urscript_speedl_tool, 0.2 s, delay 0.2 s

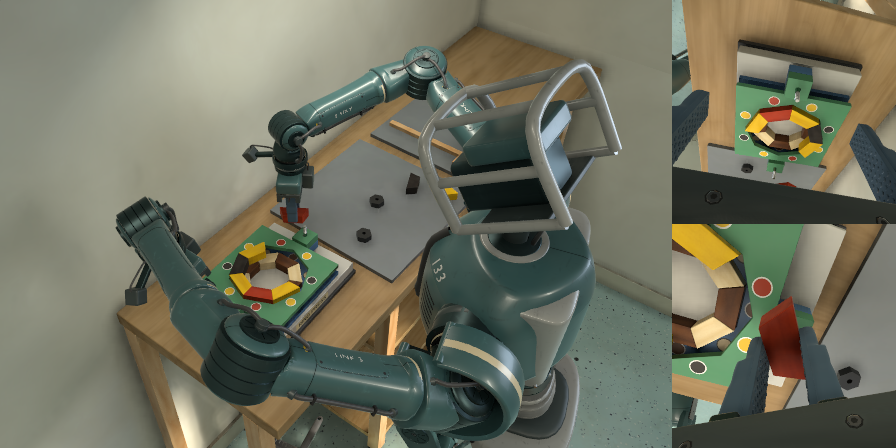R -87 986 1046, 1 100 -1, 7 1 100, 25. L -238 884 747, 17 96 23, -80 0 60, 110. Base. Camera 1139, 0 70 71, 100 0 0

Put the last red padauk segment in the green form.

speedl(in_tool([0.033, -0.050, 0.052, 0.00, 0.01, 0.13]), a=5) # right
rq_move(255) # right
speedl(in_tool([0.000, 0.000, 0.000, 0.00, 0.00, 0.00]), a=5) # left
rq_move(0) # left
set_base([0.000, 0.000, 0.00])
